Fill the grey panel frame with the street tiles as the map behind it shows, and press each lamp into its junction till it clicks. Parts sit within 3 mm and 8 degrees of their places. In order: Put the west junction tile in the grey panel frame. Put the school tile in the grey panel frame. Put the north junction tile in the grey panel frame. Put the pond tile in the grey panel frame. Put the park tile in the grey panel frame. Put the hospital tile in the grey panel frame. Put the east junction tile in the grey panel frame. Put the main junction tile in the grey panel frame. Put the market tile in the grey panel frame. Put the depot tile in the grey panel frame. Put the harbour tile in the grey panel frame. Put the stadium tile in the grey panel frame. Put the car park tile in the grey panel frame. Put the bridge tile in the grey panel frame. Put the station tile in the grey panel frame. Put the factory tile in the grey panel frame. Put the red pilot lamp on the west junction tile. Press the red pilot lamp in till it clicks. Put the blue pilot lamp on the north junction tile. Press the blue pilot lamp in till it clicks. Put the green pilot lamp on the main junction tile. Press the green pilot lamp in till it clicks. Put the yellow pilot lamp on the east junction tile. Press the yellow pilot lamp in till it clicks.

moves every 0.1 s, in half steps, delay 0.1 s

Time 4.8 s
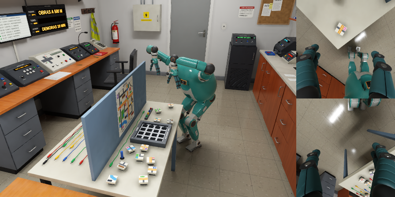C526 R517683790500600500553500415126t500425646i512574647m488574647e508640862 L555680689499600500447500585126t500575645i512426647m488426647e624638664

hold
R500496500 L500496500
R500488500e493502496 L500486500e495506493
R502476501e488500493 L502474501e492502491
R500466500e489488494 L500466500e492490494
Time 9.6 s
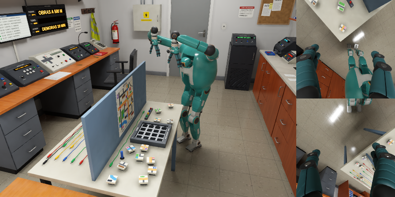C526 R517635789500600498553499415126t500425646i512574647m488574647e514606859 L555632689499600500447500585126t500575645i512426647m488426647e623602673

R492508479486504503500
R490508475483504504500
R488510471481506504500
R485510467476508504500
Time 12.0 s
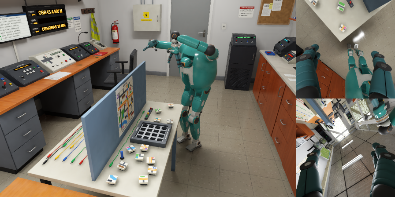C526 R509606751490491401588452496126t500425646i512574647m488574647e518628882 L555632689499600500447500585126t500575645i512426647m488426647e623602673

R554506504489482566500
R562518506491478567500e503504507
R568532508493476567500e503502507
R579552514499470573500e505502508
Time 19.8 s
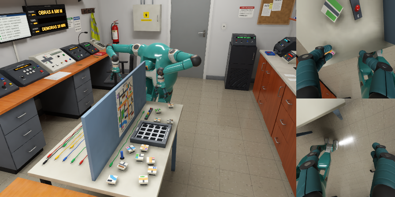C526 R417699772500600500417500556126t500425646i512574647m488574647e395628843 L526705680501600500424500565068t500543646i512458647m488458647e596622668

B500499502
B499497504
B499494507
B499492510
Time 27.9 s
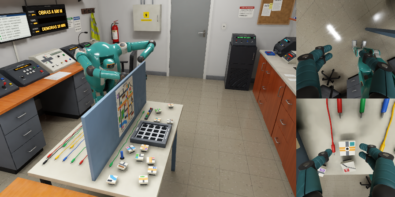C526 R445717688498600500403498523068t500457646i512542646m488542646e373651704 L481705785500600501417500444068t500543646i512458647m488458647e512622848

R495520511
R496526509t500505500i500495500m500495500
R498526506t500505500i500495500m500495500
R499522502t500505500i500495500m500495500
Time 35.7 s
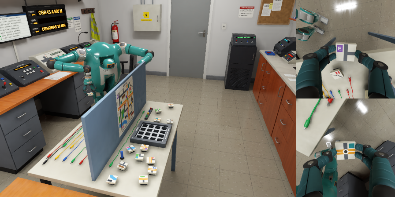C526 R362705706498600499411498455044t500469645i512530646m488530646e290632702 L474710739499600501583501444044t500531645i512470647m488470647e505640804

L511492573500602500500e523472559
L510492572500604500500
L510492572502604501500
L510492572502602501500
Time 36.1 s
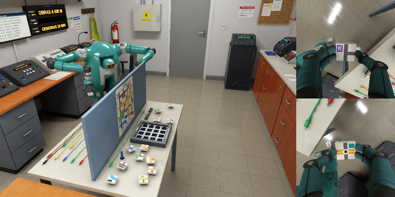C526 R362705706498600499411498455044t500469645i512530646m488530646e290632702 L477709755500600501521501402044t500531645i512470647m488470647e510634817

L510492572500602500500
L510492572502604501500
L510492572502604501500
L510492572501602503500e500464568
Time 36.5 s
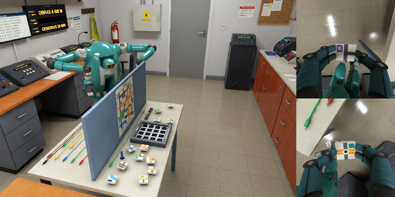C526 R362705706498600499411498455044t500469645i512530646m488530646e290632702 L479707770501600501448502415044t500531645i512470647m488470647e513630831

L509492569501596503500
L507492553500578500500
L506496538500556500500
L504498519502530501500
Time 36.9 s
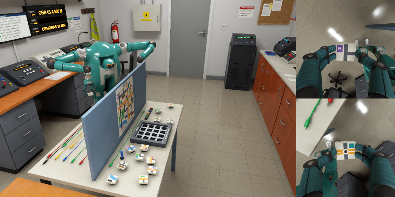C526 R362705706498600499411498455044t500469645i512530646m488530646e290632702 L481705783502600500407502463044t500531645i512470647m488470647e512623845

hold
hold
hold
hold
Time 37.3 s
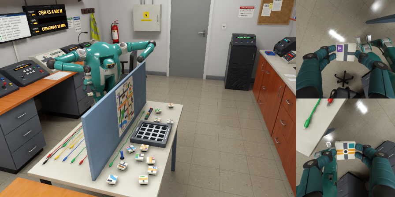C526 R362705706498600499411498455044t500469645i512530646m488530646e290632702 L481705785501600501404502470044t500531645i512470647m488470647e512622848

B501502502
B502505505
B504509509
B505513514
B507517518
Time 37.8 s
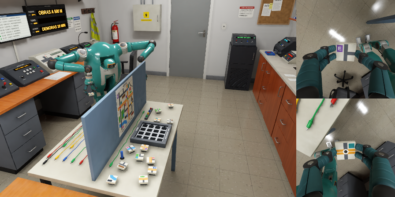C526 R365705706498600499411498454044t500469645i512530646m488530646e293632701 L483705787502600501405502469044t500531645i512470647m488470647e514622850

B508520521
B510523523
B511527527
B512530530
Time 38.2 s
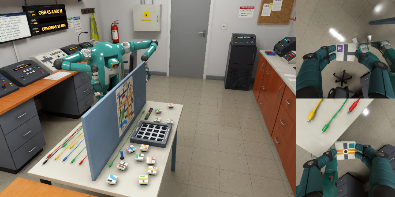C526 R381705707498600499414498449044t500469645i512530646m488530646e309632698 L493705795501600501407502463044t500531645i512470647m488470647e520622860

L502502501 B512532532
B513533534
B514535537
B514537539
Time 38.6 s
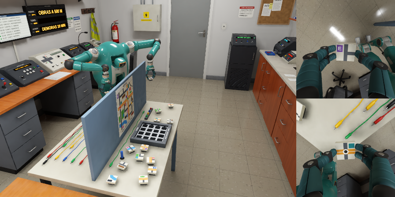C526 R404705711498600499420498441044t500469645i512530646m488530646e334632695 L508705809501600501411502455044t500531645i512470647m488470647e528622876

B514539539
B515540540
B516540541
B515539541
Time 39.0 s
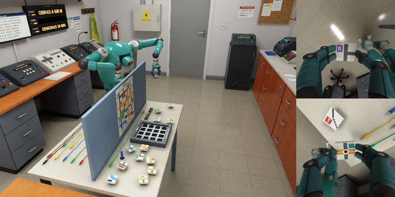C526 R433705719498600499427498432044t500469645i512530646m488530646e365632695 L524705829501600501417502444044t500531645i512470647m488470647e536622898

B515539540
B515538539
B514537538
B514536537
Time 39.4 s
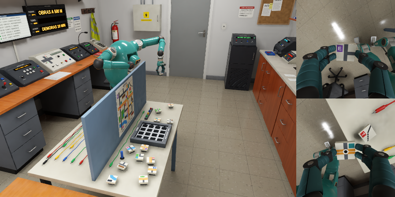C526 R461705731498600499436498423044t500469645i512530646m488530646e396632698 L538705850501600501424502435044t500531645i512470647m488470647e542622920

R500500500501500497500 B513534535
R500500500 B513532533
R497500499 B512530530
B511527527
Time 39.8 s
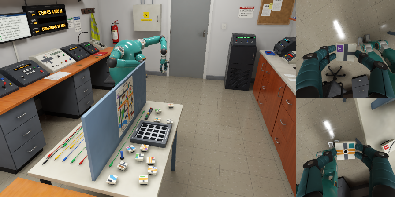C526 R484705744499600499444499417044t500469645i512530646m488530646e423632704 L549705871501600501432501427044t500531645i512470647m488470647e545622941

B509523524
B508520521
B507517518
B505513514
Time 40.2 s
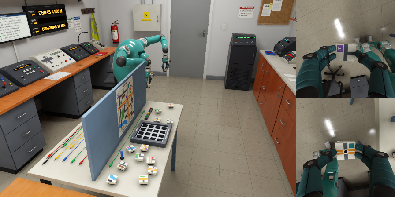C526 R500705754500600499451499413044t500469645i512530646m488530646e441632710 L554706886501600501437501422044t500531645i512470647m488470647e545622955

B504509510
B503506506
hold
B501501498
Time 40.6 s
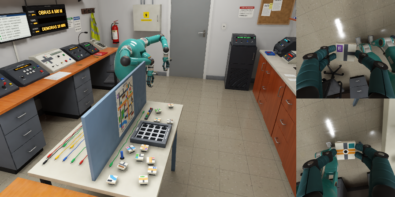C526 R506705759500600499454499411044t500469645i512530646m488530646e449632713 L556705892501600501440501420044t500531645i512470647m488470647e545622961

B504502495
B507505492
B510507490
B513508487
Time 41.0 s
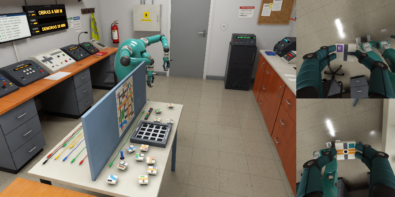C526 R506705759500600499453499412044t500469645i512530646m488530646e449632714 L558705891501600502439502421044t500531645i512470647m488470647e548622961

B516510483
B519512480
B522513477
B524515475
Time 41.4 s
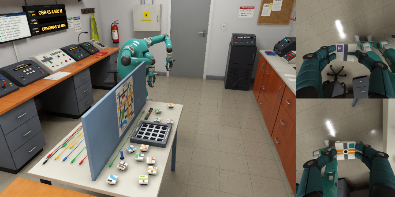C526 R510705758500600499448499414044t500469645i512530646m488530646e450632716 L568705888501600502435502424044t500531645i512470647m488470647e561622958

B527516472
B530518469
B532519466
B534521464
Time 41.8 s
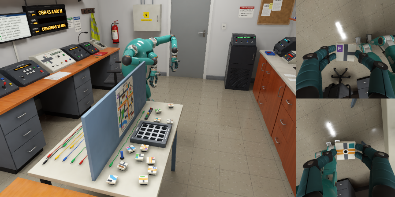C526 R515705757500600499441499419044t500469645i512530646m488530646e452632720 L584705881501600502429502430044t500531645i512470647m488470647e583622951

B537522461
B540523459
B542524456
B545526454
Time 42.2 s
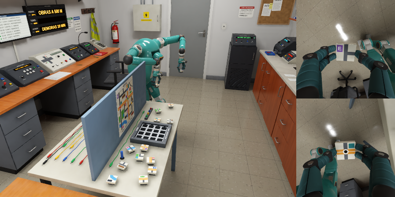C526 R522705754500600499432499426044t500469645i512530646m488530646e455632724 L604705870501600501421502438044t500531645i512470647m488470647e612622939

B547527452
B549528450
B550529448
B552530445
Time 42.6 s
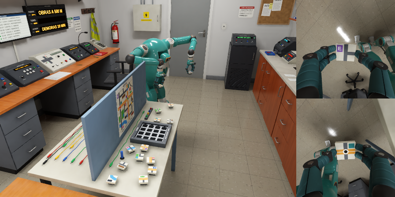C526 R530705749499600499423499437044t500469645i512530646m488530646e460632730 L628705852501600501413502450044t500531645i512470647m488470647e645622920

B554531443
B556532442
B558533441
B560534439
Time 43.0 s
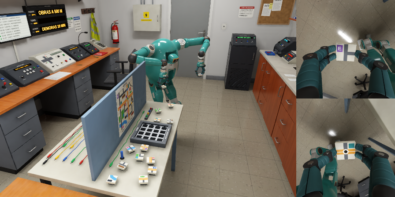C526 R538705743499600499413499451044t500469645i512530646m488530646e465632735 L653705827501600501406502465044t500531645i512470647m488470647e681622891

B561534438
B562534437
B563535435
B564536434
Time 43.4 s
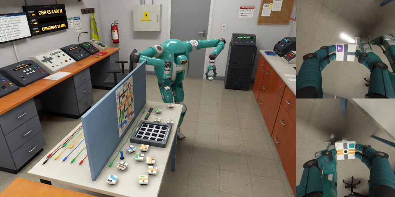C526 R546705733499600499405499468044t500469645i512530646m488530646e473632739 L675705796501600501401502483044t500531645i512470647m488470647e714622853

B564536433
B565536433
B566537432
B567537432
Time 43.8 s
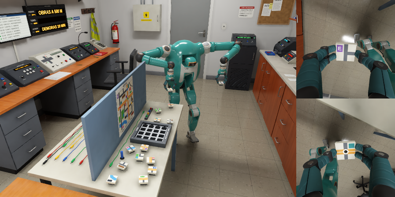C526 R552705722499600499401499487044t500469645i512530646m488530646e482632743 L691705758502600500400502503044t500531645i512470647m488470647e740622806

B567537431
B567537431
B567537431
B567537432
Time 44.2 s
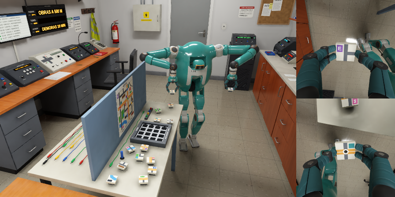C526 R557705710499600500400499508044t500469645i512530646m488530646e492632744 L699705716502600500403502524044t500531645i512470647m488470647e758622753

B567537432
B567537432
B566537432
B565537432
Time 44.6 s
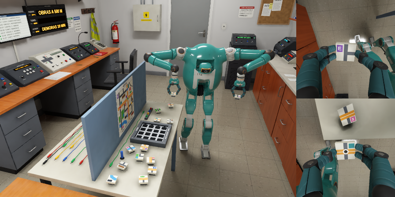C526 R558705696499600500404499528044t500469645i512530646m488530646e502632743 L699705673502600500410502543044t500531645i512470647m488470647e764622698

B564536433
B564535435
B563535436
B562535437
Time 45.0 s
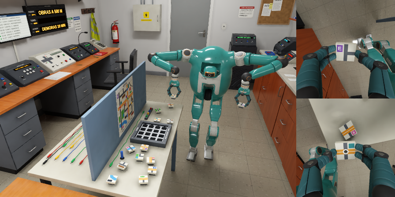C526 R557705684499600500412499547044t500469645i512530646m488530646e511632741 L690705633502600500420502560044t500531645i512470647m488470647e759622644

B560534438
L500498500498500501500 B559533439
Rt500512497i500489497m500489497 B557532440
L498500501 B556532442
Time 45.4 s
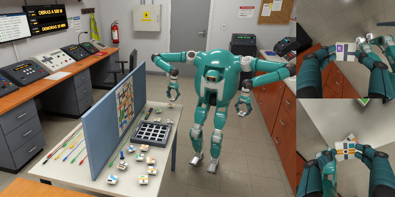C526 R553705672499600500422499562044t500469645i512530646m488530646e519632737 L675705597501600499433502574044t500531645i512470647m488470647e745622595

B554531444
B552530446
B550529448
B548528450
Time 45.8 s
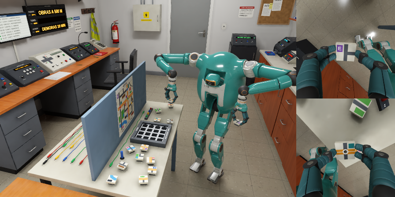C526 R548705662499600501433499575044t500469645i512530646m488530646e526632732 L655706568501600499447502584044t500531645i512470647m488470647e724622554

B546527452
B544526455
B542524457
B540523459
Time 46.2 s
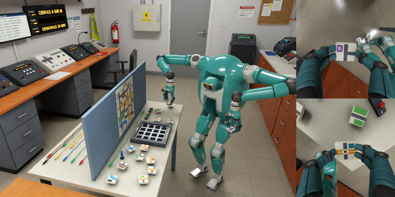C526 R543705655499600501445499584044t500469645i512530646m488530646e531632727 L635705546501600498459502591044t500531645i512470647m488470647e701622522

B537522461
B534520464
B531519467
B529518470
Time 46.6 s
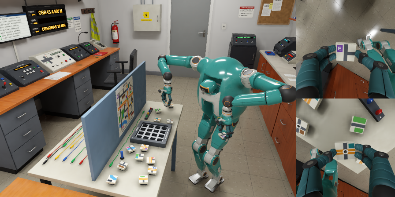C526 R538705649499600501455499589044t500469645i512530646m488530646e534632722 L616706530500600498470502595044t500531645i512470647m488470647e679622499

B527516473
B524514475
B521513478
B518511481
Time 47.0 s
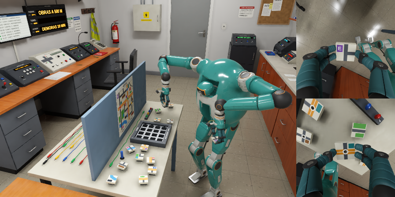C526 R533705645499600501463499593044t500469645i512530646m488530646e536632719 L602706520500600498478502598044t500531645i512470647m488470647e662622484

B515509484
B512508487
B509506490
B507504493
